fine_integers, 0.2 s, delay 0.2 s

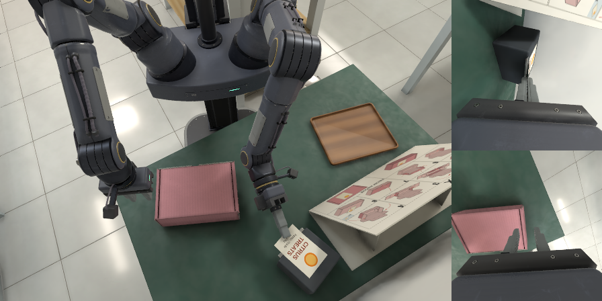R 540 -229 173, 0 0 -100, -4 -100 0, 31. L 663 131 85, 95 20 -23, 20 17 97, 0. Base. Camera 835 21 886, -48 -2 -87, 11 99 -8
53987,-22901,17293,-31402,671,-50,3094,66253,13079,8472,11420,15989,11393,38,0,0,0

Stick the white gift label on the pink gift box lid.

53978,-22915,17307,-31398,671,-43,3094,62503,11312,11599,11552,16007,11243,0,8,10,-1
